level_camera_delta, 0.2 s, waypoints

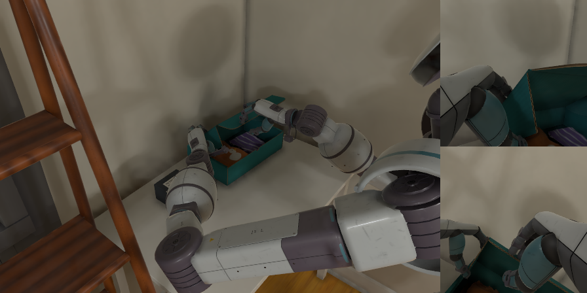R 95 733 1154, -50 76 41, -59 -65 49, 33, tips 22 31 153, 30 83 155, 6 85 155. L -54 838 1198, 33 61 72, 56 49 -67, 79, tips 19 -9 153, 30 -106 155, 6 -110 154. Base. Camera 999, -1 58 81, 100 1 0

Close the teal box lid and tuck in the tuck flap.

R497511501504500504499t500499500i500498500m500499500 L501499499498500499485t507474498i500512499m500511499
